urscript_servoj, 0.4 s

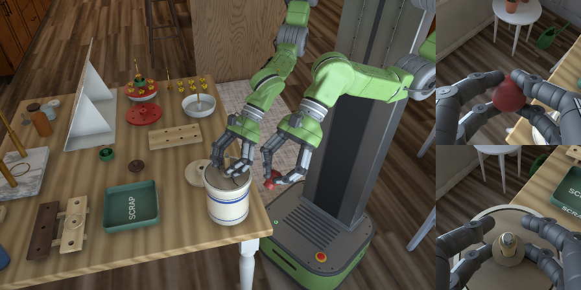R joints -26 -48 76 69 146 63 -84, 527 -48 190, 72 8 -69, 12 -99 0, 27, tips 18 -21 146, 18 21 147, -18 24 148, -18 -24 147. L joints -15 -51 88 78 9 -83 139, 543 131 299, 72 4 -69, 14 -99 9, 5, tips 21 9 144, 18 -12 144, -18 -11 144, -18 13 144. Torso joints 775. Base. Camera 953 433 831, -49 -58 -66, -74 67 -4
servoj([-0.4496, -0.8351, 1.3337, 1.2076, 2.5459, 1.1051, -1.4603]) # right
rq_move(201) # right
set_thumb([0.018, -0.021, 0.146]) # right
set_index([0.018, 0.021, 0.147]) # right
set_middle([-0.018, 0.024, 0.148]) # right
set_ring([-0.018, -0.024, 0.147]) # right
servoj([-0.2702, -0.8914, 1.5281, 1.3546, 0.1645, -1.4474, 2.4270]) # left
rq_move(244) # left
set_thumb([0.021, 0.009, 0.144]) # left
set_index([0.018, -0.012, 0.144]) # left
set_middle([-0.018, -0.011, 0.144]) # left
set_ring([-0.018, 0.013, 0.144]) # left
set_torso([0.775])
set_base([0.000, 0.000, 0.0000])

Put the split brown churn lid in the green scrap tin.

servoj([-0.4514, -0.8648, 1.3960, 1.2461, 2.5311, 1.1879, -1.5093]) # right
rq_move(200) # right
set_index([0.018, 0.022, 0.146]) # right
set_middle([-0.018, 0.016, 0.145]) # right
set_ring([-0.018, -0.016, 0.144]) # right
servoj([-0.2703, -0.8927, 1.5284, 1.3559, 0.1646, -1.4475, 2.4271]) # left
rq_move(255) # left
set_thumb([0.019, -0.003, 0.138]) # left
set_index([0.018, 0.009, 0.133]) # left
set_middle([-0.018, 0.009, 0.134]) # left
set_ring([-0.018, -0.009, 0.133]) # left
